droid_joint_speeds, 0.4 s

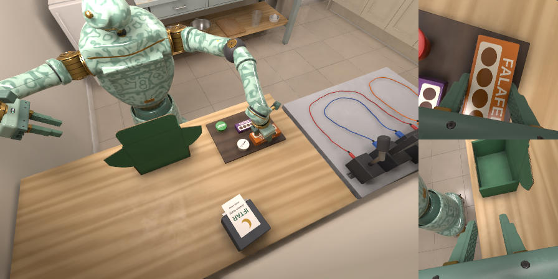R joints 126 59 -72 86 -96 127 -93, 528 -275 277, -1 58 -82, 100 2 1, 35. L joints 123 35 -122 55 -119 102 -101, 680 430 29, -1 36 -93, 100 5 0, 54. Torso joints 148. Base. Camera 1039 37 752, -50 18 -84, 38 92 -3

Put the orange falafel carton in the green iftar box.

[0.00, 0.00, 0.00, 0.00, 0.00, 0.00, 0.00, 0.69, 0.05, 0.01, -0.01, 0.02, 0.00, 0.04, -0.02, 0.53, 0.000, 0.000, 0.000, 0.000]
